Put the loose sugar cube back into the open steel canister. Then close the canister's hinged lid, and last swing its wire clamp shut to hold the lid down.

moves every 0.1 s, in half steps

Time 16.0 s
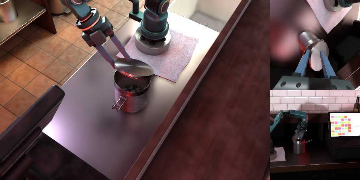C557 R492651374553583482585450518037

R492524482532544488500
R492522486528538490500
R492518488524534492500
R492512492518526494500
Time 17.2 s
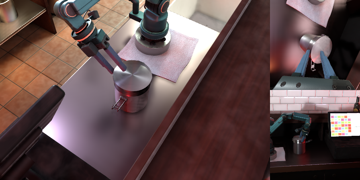C557 R490656371555582484579443478037

R500502500502502500500
hold
R500504500
hold
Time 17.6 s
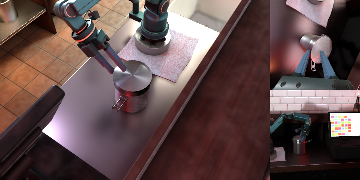C557 R490656371555582484579443477036

hold
R500502500
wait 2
R486496482492512494510
R473494462482522488500
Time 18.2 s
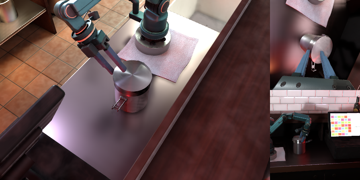C557 R490657370555582483578442477042

R467500426472536480500
R473510398466542476500
R484522378464546475500
R496528376464544477500
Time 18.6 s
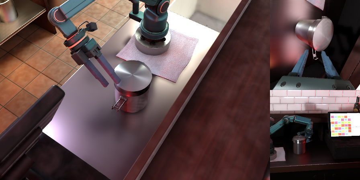C557 R485658356558570458565429473046

R510534392474534482500
R521538414484520490500
R527538438
R531534456
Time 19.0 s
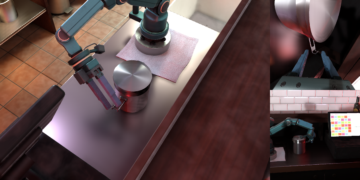C557 R488664341556559442555421473046

R528516472
R522496484
R514482496
R508478504
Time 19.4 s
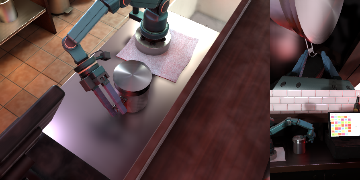C557 R491665337556559442555421473047

R506476510
R508474514
R510474520
R512476522
